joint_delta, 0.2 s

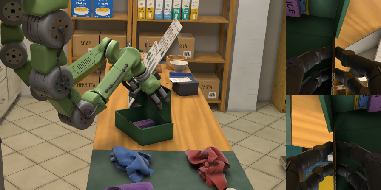R joints -21 3 22 101 129 111 75, 588 -77 1004, 60 -5 -80, 9 100 1, 0, tips 18 -4 146, 18 8 146, -18 7 146, -18 -5 146. L joints -15 -3 26 102 131 110 74, 583 125 1003, 60 8 -80, -15 99 -1, 0, tips 18 6 145, 18 -6 146, -18 -7 146, -18 5 145. Torso joints 779. Base. Camera -312 -1418 1592, 49 81 -33, 86 -50 3

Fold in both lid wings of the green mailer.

R474438464568517369608500t500529480i500459469m500460469r500540468 L476443460566520371603501t500472481i500540468m500540470r500463472 B500500500
